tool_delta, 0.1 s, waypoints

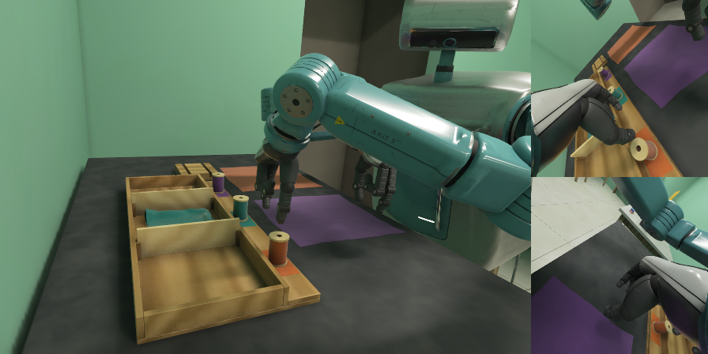R 212 201 589, 0 100 0, 37 0 -93, 29, tips 15 16 125, 15 77 126, 6 44 75. L 26 199 513, 0 100 0, 37 0 -93, 29, tips 15 -16 124, 15 -77 125, 6 -44 74. Base. Camera 1087, 2 28 96, 100 -7 0

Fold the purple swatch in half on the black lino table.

R500499501500500501501t500501500i499500500m500500499 L500500500500500499499t500500500i500500500m500500500 B493491499
